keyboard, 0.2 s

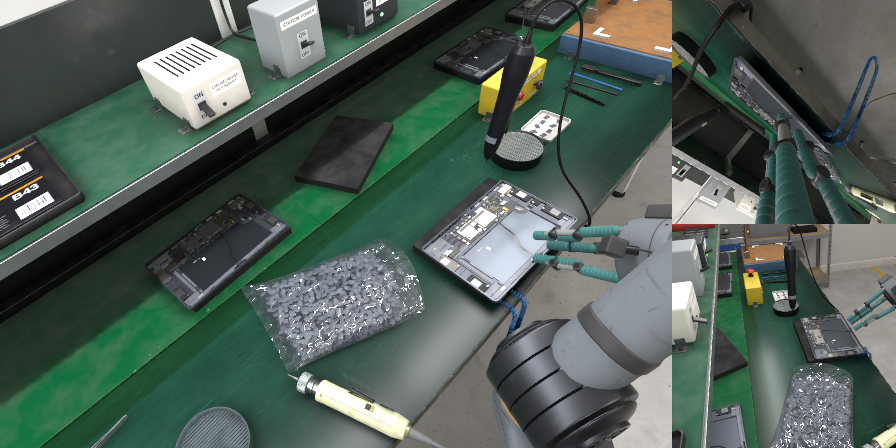R 280 609 455, -53 58 61, 38 81 -44, 29. Camera 1419, -10 74 67, 99 13 0

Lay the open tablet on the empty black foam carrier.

> d8 f2 s9 i6 j5
